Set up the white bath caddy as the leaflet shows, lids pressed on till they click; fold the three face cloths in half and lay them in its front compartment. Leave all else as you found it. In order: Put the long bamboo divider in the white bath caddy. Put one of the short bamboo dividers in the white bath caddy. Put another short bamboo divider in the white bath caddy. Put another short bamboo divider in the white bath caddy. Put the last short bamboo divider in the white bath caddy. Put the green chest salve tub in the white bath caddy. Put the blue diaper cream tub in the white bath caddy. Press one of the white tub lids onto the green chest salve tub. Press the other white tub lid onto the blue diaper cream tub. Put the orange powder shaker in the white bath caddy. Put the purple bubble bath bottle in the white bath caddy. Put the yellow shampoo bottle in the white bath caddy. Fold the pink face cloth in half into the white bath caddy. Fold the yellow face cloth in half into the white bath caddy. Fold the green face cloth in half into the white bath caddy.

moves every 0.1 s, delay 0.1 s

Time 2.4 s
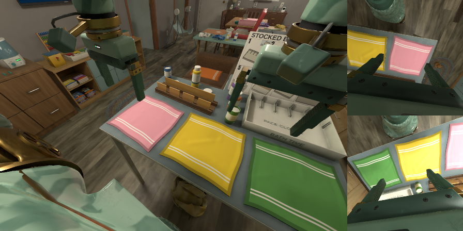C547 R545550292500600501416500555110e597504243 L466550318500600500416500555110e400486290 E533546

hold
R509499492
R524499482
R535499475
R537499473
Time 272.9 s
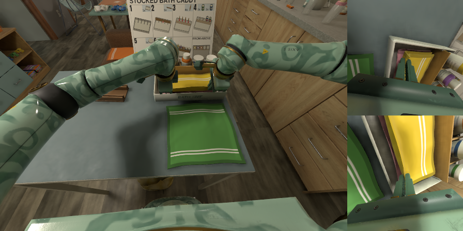C555 R541595353497591541494459591004e604535296 L491596350498591541494459591004e427557297 E496555

R501499497500501500500 L500498496
R501499496 L500498496
R500498497500500500512 L500498496499500501512
R500498498 L500498497
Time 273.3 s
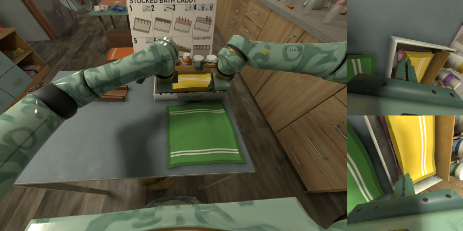C555 R541595352498591541495459591007e605535296 L491595349497591541494459591016e427557297 E496555

R500497499 L500497499500500500500
hold
R499498499 L500498499
R500498499
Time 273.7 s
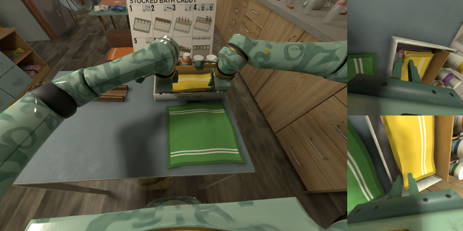C555 R541594351498591541495459591016e605535296 L491594348497591541494459591016e427556298 E496555

R500498499 L500498499
R500497498 L500497499
R500496498 L500496498
R500494498 L500494498
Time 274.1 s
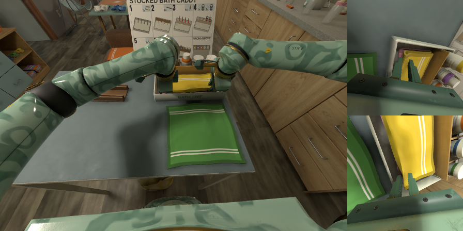C555 R541593351497591541495459591016e605534295 L491593348497591541494459591016e427556298 E496555

R500491497 L500491497
R500488496499500500500 L500487496499500500500
R500486494498500500500 L500486494498500500500
R501484492497500499500 L501485492497500500500
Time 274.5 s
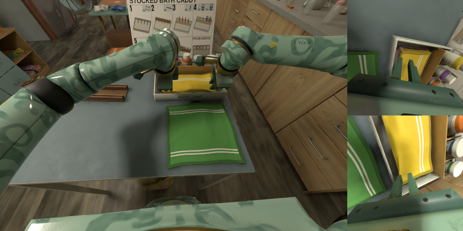C555 R541589350497592540495460592016e605532295 L491589347498592540494460592016e426554298 E496555

R501483491496500499504 L502484491496500500504
R501485490495500500500 L502485489495500500500
R502488490495500500500 L501488489495500500500
R501493493 L501492493
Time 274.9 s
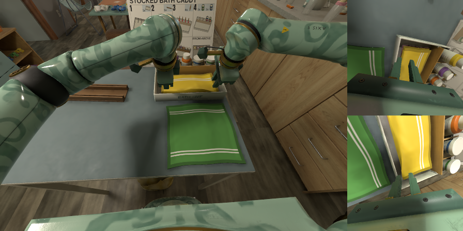C555 R541583346498594534495466594020e606528294 L492583343498594534494466594020e427548299 E496555

L500497498
hold
hold
hold
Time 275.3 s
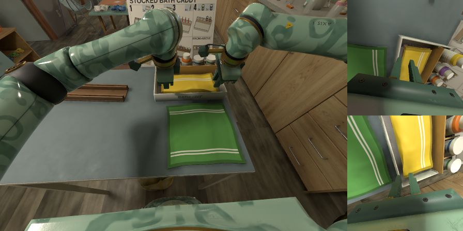C555 R541581345498595533495467594020e606527294 L492582342498595533494467594020e427546300 E496555

hold
R501499492498500500506 L501500492498500500506
R502500483495500500519 L502500483495500499519
R504500474493500499500 L503500474493499499500
R505500468491500499507 L505501467491499500507
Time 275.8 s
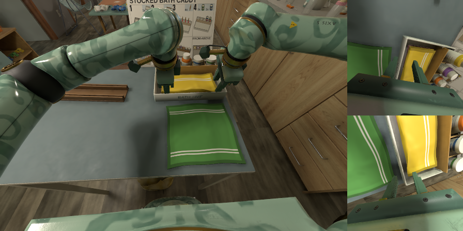C555 R542582340498596528495472596039e607527293 L492582337499596528494472596039e426545299 E496555

R505501466490499499500 L506502465491500500500e500495500
R506502465491499500500 L506503464491500499500
R507503464492500500500 L506505464491500499500
R507505464492500499500 L507506464492500500500
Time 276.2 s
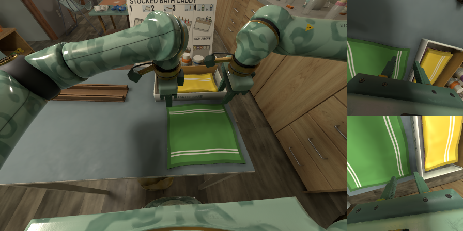C555 R545583325499599515494485599046e611527290 L495583322499599516493484599046e425542300 E496555

R507508465492500499500 L507507465492500500500
R507510467493500499500 L507509467492500500500e504505500
R506513472494500500500 L506513471494500500500
R505516477495500500500 L505517477495500500500
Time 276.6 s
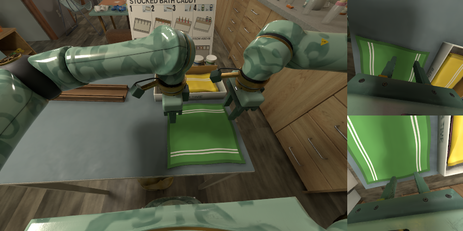C555 R547587311500600505493495600046e615529286 L498587307500600505493495600046e426542300 E496555

R504517484496500499500 L503518484496500499500
R502515491 L502515490
R500509495499500500500 L500509495499500500500
hold
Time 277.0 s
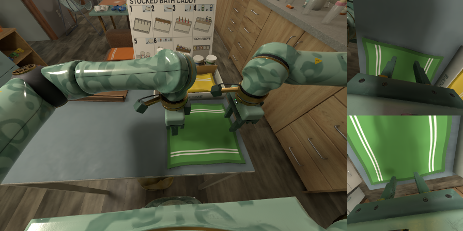C555 R549594304500600500493500600046e617533285 L500595301500600500493500600046e427548299 E496555

hold
hold
R500506501 L500506500
R501513501 L500513500
R501513500 L500513500
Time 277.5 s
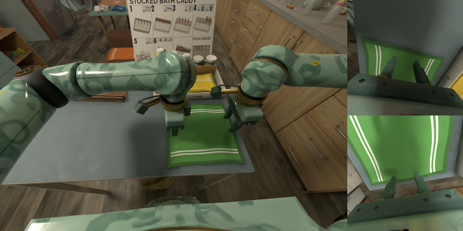C555 R549596305500600500493500600046e617534285 L500597301500600500493500600046e427550299 E496555

R500509500 L500509500
R500506500 L500507500
R500504499 L500505500
R500502499
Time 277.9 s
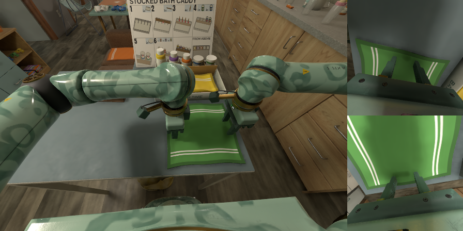C555 R549600305500600500493500600046e617536285 L500601301500600500493500600046e427553299 E496555

hold
hold
R500500500
R500501500 L500501500
R500502499 L500502500
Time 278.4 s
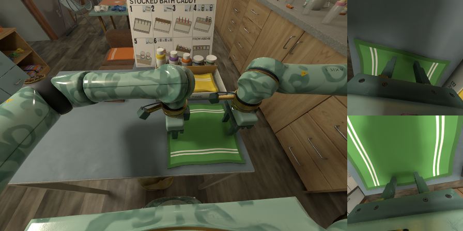C555 R549601305500600500493500600046e617536285 L500601301500600500493500600046e427553298 E496555

R500502499 L500502499
R500502500 L500502499
R500502500 L500502499
R500502499 L500502500
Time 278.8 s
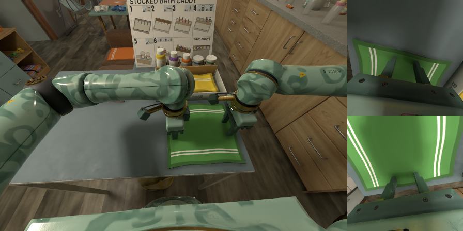C555 R549602305500600500493500600046e617537285 L500603301500600500493500600046e427554298 E496555

R500502499 L500502500
R500502499 L500503500
R500502499
hold
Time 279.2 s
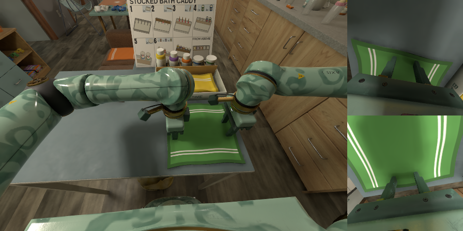C555 R549603305500600500493500600046e617537285 L500603302500600500493500600046e427555298 E496555

hold
R500502499500500500494 L500502500500500500494
hold
hold
hold
